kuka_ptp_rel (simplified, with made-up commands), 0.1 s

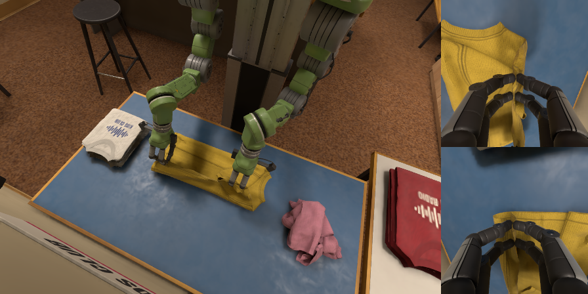R joints -6 -30 54 90 137 123 -40, 460 -162 874, 28 1 -96, -96 -5 -28, 0, tips 19 -10 144, 18 5 142, -18 7 144, -18 -8 144. L joints -13 -28 51 100 124 137 -40, 438 134 909, 28 0 -96, 96 2 28, 0, tips 18 9 144, 18 -6 143, -18 -8 144, -18 8 144. Torso joints 717. Base. Camera 754 165 1615, -50 -18 -85, -42 91 6

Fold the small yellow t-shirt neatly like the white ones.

R: PTP_REL {A1 0.08, A2 -2.00, A3 -1.40, A4 3.22, A5 1.79, A6 -2.76, A7 1.77}
L: PTP_REL {A1 -0.63, A2 -1.38, A3 -1.60, A4 2.53, A5 0.94, A6 -2.39, A7 1.93}
L: GRIP(0.1)
